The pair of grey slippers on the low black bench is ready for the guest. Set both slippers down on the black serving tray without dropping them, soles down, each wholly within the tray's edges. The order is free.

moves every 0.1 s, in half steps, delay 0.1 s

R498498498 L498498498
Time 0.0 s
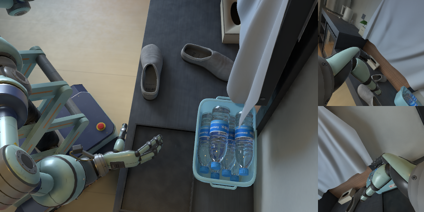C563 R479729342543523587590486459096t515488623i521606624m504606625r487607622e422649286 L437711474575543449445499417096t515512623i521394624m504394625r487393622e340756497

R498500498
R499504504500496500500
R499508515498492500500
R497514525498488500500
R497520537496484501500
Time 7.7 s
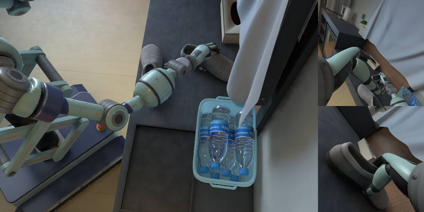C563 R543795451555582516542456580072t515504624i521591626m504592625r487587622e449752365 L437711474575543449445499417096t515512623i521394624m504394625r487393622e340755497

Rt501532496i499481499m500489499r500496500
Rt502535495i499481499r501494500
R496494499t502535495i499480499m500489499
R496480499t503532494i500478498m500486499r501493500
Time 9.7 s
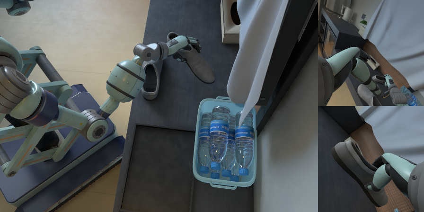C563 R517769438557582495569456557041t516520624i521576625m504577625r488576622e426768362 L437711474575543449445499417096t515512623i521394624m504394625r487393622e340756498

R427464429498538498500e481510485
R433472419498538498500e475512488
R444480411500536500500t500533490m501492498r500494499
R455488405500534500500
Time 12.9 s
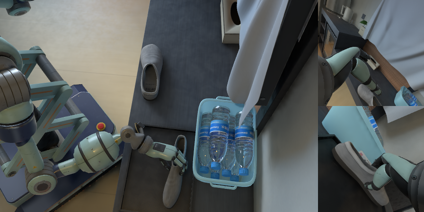C563 R506794333536582455589456491038t515520625i521573626m504573626r487572621e391768317 L437711474575543449445499417096t515512623i521394624m504394625r487393622e340755497

Rt500498500i500503500m500503500r500503500
Rt500494500i500506500m500506500r500507500
Rt500491500i500510500m500509500r500510500
R498500498t500490499i500511499m500510499r500511500
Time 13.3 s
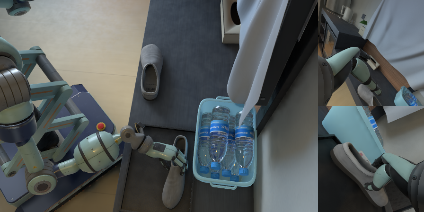C563 R506794333536582455589456491047t515516625i521578626m504579626r487577622e392768317 L437711474575543449445499417096t515512623i521394624m504394625r487393622e340755497

Rt500490500i500510500m500510500r500511500
Rt500490500i500509500m500511500r500511500
Rt500490500i500509500m500511500r500511500
Rt500490500i500510500m500511500r500510500
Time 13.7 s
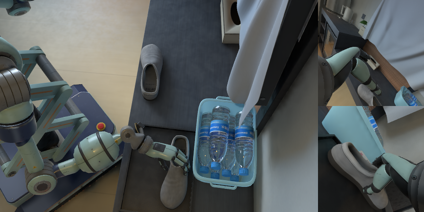C563 R506794333536582455589456491073t515503625i521591626m504592626r487592622e391768317 L437711474575543449445499417096t515512623i521394624m504394625r487393622e340755497

Ri500506500m500506500
Rt500496500m500502500
hold
R498494500
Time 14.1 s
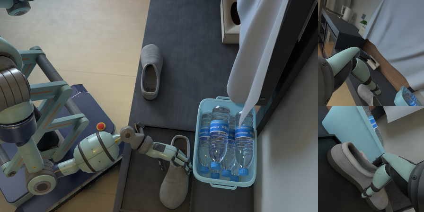C563 R506794333536582455589456491090t515494624i521599626m504600626r487600622e391768317 L437711474575543449445499417096t515512623i521394624m504394625r487393622e340755497

R498488500
R496482503
R496480503
hold
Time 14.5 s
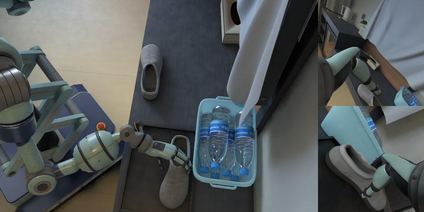C563 R505791334536582455589456491090t515494624i521599626m504600626r487600622e392768317 L437711474575543449445499417096t515512623i521394624m504394625r487393622e340755497

hold
R498498498
hold
Re518500501
Re531488480
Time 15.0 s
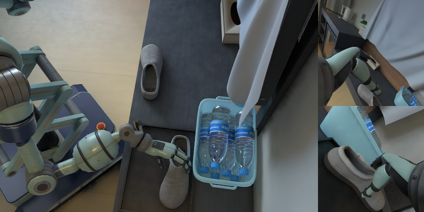C563 R505790334536582455589456491090t515494624i521599626m504600626r487600622e392767316 L437711474575543449445499417096t515512623i521394624m504394625r487393622e340755497

Re541476461
R499498496e546470454
Re549466458
Re551464460
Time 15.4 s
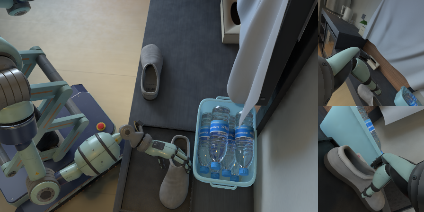C563 R505790334536582455589456491090t515494624i521599626m504600626r487600622e398760306 L437711474575543449445499417096t515512623i521394624m504394625r487393622e340755497

Re554462463
R497500496e555462467
Re556460473
R496492501t500498500i500503500m500502500r500502500e553464480
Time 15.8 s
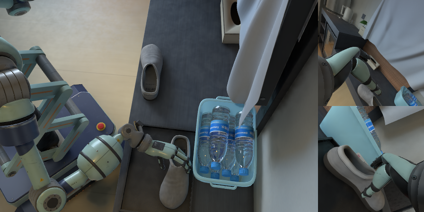C563 R505791334536582455590456491090t515494624i521599626m504600626r487600622e407751296 L437711474575543449445499417096t515512623i521394624m504394625r487393622e340755497

R487468515t500494499i500506499m500506500r500506500e537480491
R475444531504500499500t500494499i500506499m500507500r501506500e523496504
R467434551506498499500e519510515
R462438566508494500500r500502500e521520526
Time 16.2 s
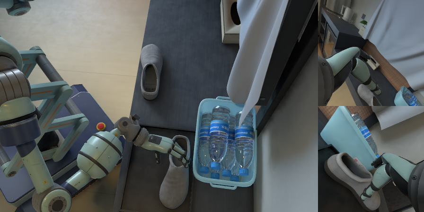C563 R501781341536583457589456491096t515489623i521604625m504606626r488606622e411747294 L437711474575543449445499417096t515512623i521394624m504394625r487393622e340755497

R462456579512492500500e522530539
R466472588516492499500e522538551
R469486592516490499500e522544559
R470492596518490499500e518546564
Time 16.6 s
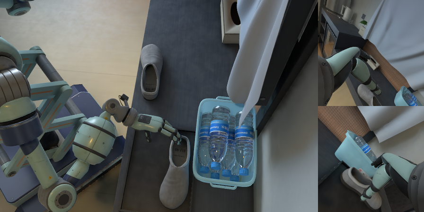C563 R493774360539587468590457492096t515488623i521604625m504607626r487607622e413754302 L437711474575543449445499417096t515512623i521394624m504394625r487393622e340755497

R470496596518488499500e515544566
R470496596518488499500e511542569
R470498596518488499500e508542572
R470500596520488498500e506538572
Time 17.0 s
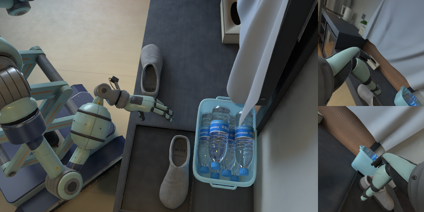C563 R487774381542589483590457494096t515488623i521604625m504607626r487607622e414762314 L437711474575543449445499417096t515512623i521394624m504394625r487393622e340755497

R469502594520488498500e504534571
R470502596520488498500e502532573
R471502593518488499500e500528571
R470504596520488498500e498524572
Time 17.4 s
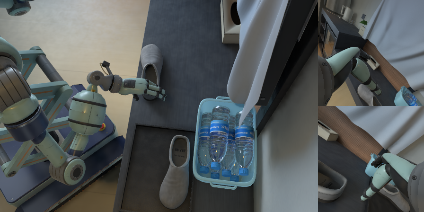C563 R480774403543590500590457496096t515488623i521604625m504607626r487607622e412769327 L437711474575543449445499417096t515512623i521394624m504394625r487393622e340756498

R470506596520488498500e495520568
R469506594520488498500e495518566
R470506589518488499500e509510557
R472506585516488499500e531500547
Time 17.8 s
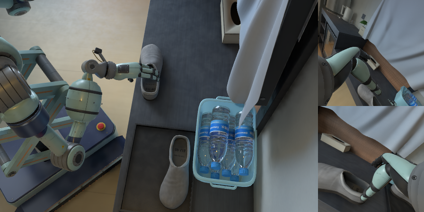C563 R474776424544589516590456497096t515488623i521604625m504607626r487607622e411772339 L437711474575543449445499417096t515512623i521394624m504394625r487393622e340756497

R477506572516490499500e548492536
R482504554512492500500e548488527
R489502529506496501500e532492520
Re517496513
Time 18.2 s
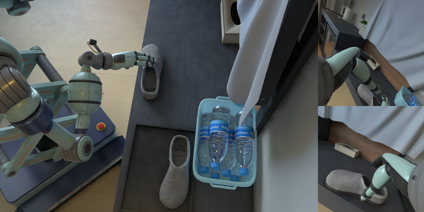C563 R470777436543587525590456498096t515488623i521604625m504607626r487607622e418771344 L437711474575543449445499417096t515512623i521394624m504394625r487393622e340755497

R498500498
hold
hold
hold
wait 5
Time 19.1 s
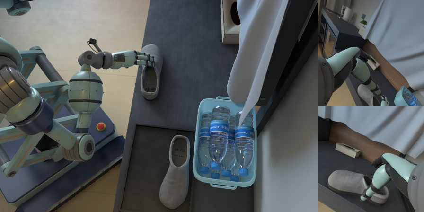C563 R470777436542587526590457498096t515488623i521604625m504607626r487607622e419771344 L437711474575543449445499417096t515512623i521394624m504394625r487393622e340756498

hold
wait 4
R511528506
R527558511500502498500
R533570514
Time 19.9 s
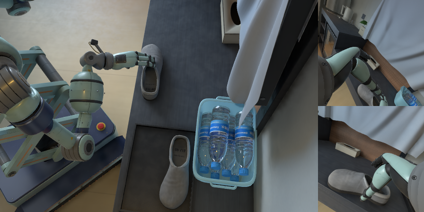C563 R473783438543587525590456498096t515488623i521604625m504607626r487607622e418771344 L437711474575543449445499417096t515512623i521394624m504394625r487393622e340756497

R529564515
R525552513e512498522
R520540510e514496520
R511522504
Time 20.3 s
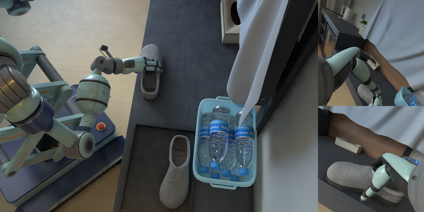C563 R479796441543587525590456497096t515488623i521604625m504607626r487607622e419771347 L437711474575543449445499417096t515512623i521394624m504394625r487393622e340755497

hold
hold
hold
hold
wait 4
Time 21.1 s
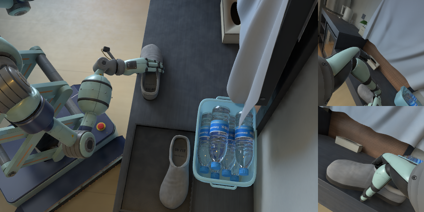C563 R479796441543587525590456497096t515488623i521604625m504607626r487607622e419771347 L437711474575543449445499417096t515512623i521394624m504394625r487393622e340755497

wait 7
Rt500507502i500498501m500498500r500498500
Rt500510502i500495501m500494500r500494500
Rt500513501i500492501m500491500r500491500
Rt500512500i500490500m500490500r500490500
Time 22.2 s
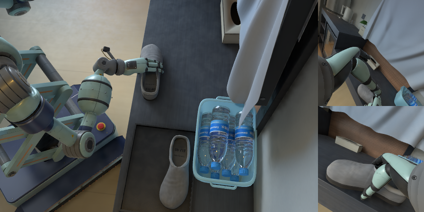C563 R479796441543587525590456497090t515496625i521600626m504603626r487603622e419771347 L437711474575543449445499417096t515512623i521394624m504394625r487393622e340755497

Rt500509500i500490500m500489500r500490500
Rt500497500i500491500m500489500r500490500
Ri500503500m500489500r500489500
Rt500501500i500501500m500501500r500496500
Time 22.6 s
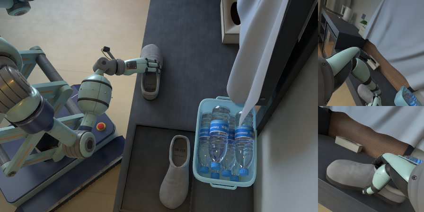C563 R479796441543587525590456497074t515501625i521591626m504590626r487590622e419771347 L437711474575543449445499417096t515512623i521394624m504394625r487393622e340755497

Rt500517499i499494500m500499499
Rt501530498i499485500m500496499r500497500
R498496500t501535495i499482499m500491499
R500478500i500483500r501495500
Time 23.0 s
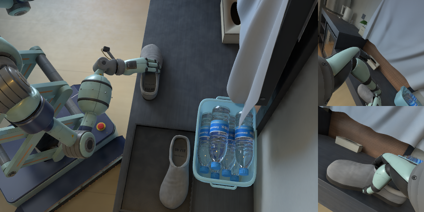C563 R479796441543587525590456498067t516507625i521590626m504589625r487589622e419771347 L437711474575543449445499417096t515512623i521394624m504394625r487393622e340755497

R500458500t502534494i500480499m500489499r501494500
R500440498502502500500t502531493i500477497m500486498
R498436498t502531493i500477497m500486498r500495500e520494517
R498460498t502532492i500477497m500486498r500495500
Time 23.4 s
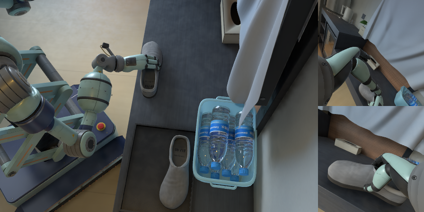C563 R479787441543587525590457497056t516513625i521585626m504584625r488585622e421770348 L437711474575543449445499417096t515512623i521394624m504394625r487393622e340755497

R500484500
Rt502533492i499481498m501490499r500495499
hold
R498496490
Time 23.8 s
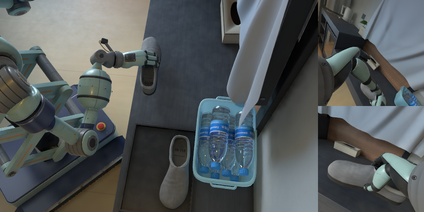C563 R479784441543587525590456497051t516515624i521582626m504581625r487581621e422770348 L437711474575543449445499417096t515512623i521394624m504394625r487393622e340755497

R498488460t502535490i500478496m500487498r500496500
R498480425
R495476401500502500500
R495476391t501534490r500496500e504474407
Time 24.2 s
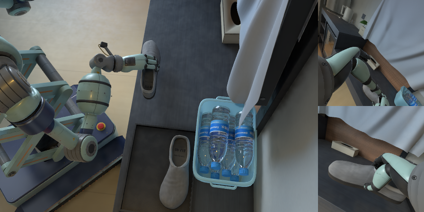C563 R479781430543587525590456497046t516517624i521579625m504578625r487579621e421768335 L437711474575543449445499417096t515512623i521394624m504394625r487393622e340755497

R497476389500504500500e506464403
R498478386r500496500e501454400
R497482389500504500500e497446401
R496486385r500495499e497434399
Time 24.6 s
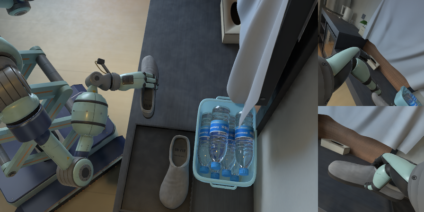C563 R479777407543587525590456495042t516520624i522577625m504576625r487577622e420757311 L437711474575543449445499417096t515512623i521394624m504394625r487393622e340755497

R496488385500504498500t502533490i499480496m501488498e495422399
R497492389
R496496397498504500500e503402422
R495500403498504500500t502533489r501496500e508402437
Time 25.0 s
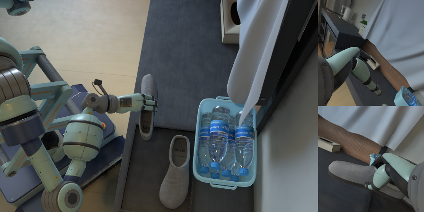C563 R479774383544586524590456493038t516521624i521575625m504574625r487575621e419736288 L437711474575543449445499417096t515512623i521394624m504394625r487393622e340755497

R497504409500504500500e498414449
R495510413500504500500e464446460
R495514411t502534489i499481496m500489498r500496499e421480469
R495518399500506500500e387500475
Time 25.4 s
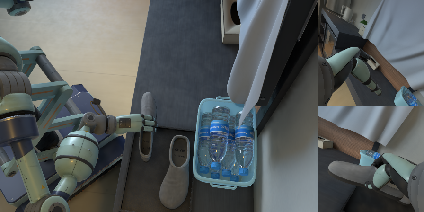C563 R479776365544587523590457492035t516523624i521573625m504573625r488574621e408721277 L437711474575543449445498417096t515512623i521394624m504394625r487393622e340755497

R493522391500506500500e374512490
R494528395500506498500t501529491i499484496m500491498e379522505
R493536402t501524493i499487497m500493498r500498500e394534521
R495548430500502500500t500521494i500489497m500494498e425552533
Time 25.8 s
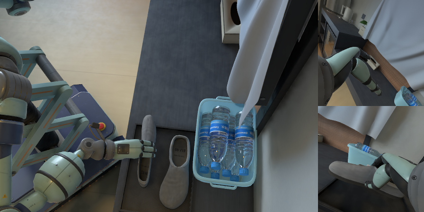C563 R479781343545587521589456488033t516524624i521573625m504572625r487573621e379724276 L437711474575543449445499417096t515512623i521394624m504394625r487393622e340755497

R496558460500502500500t500518495i500490498e460560536
R499552482t500517496i500491499m501495499e490552531
R497542494t500518495i500491498
R496524501t500520495i500490498
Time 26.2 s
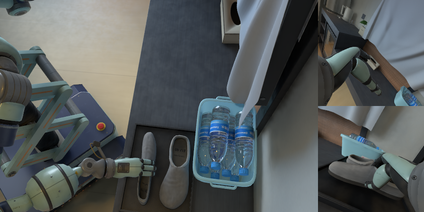C563 R478793335546587521589456487034t516523625i521572626m504572625r487573621e369734283 L437711474575543449445499417096t515512623i521394624m504394625r487393622e340756498

R498508500
Rt501522494i499488497m500493498
Rr501498500
Rt501517496i500491498m500495499
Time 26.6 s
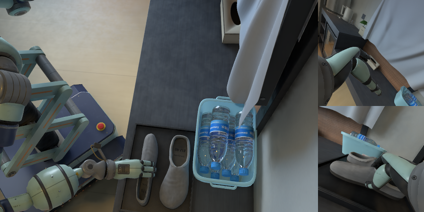C563 R478794335546586521589456487032t515524624i521572625m504571625r487572621e369735284 L437711474575543449445499417096t515512623i521394624m504394625r487393622e340756497

Rt500507499i500497500m500498500r500499500
Rt500499500i500501500m500501500r499501500
Rr499502500
Ri500502500m500502500r500502500
